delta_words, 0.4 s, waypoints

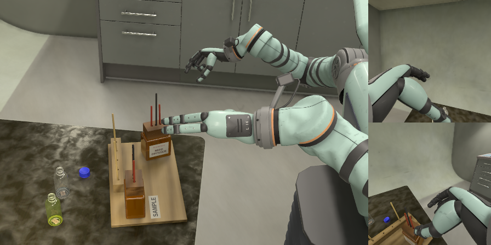R 55 802 1313, -60 69 -41, -54 4 84, 30, tips 12 10 105, 13 69 106, 5 37 62. L 30 533 716, -59 54 60, 80 33 50, 81, tips 13 10 103, 18 -89 104, 3 -89 105. Camera 1843, 2 60 80, 100 -3 0

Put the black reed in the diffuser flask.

done
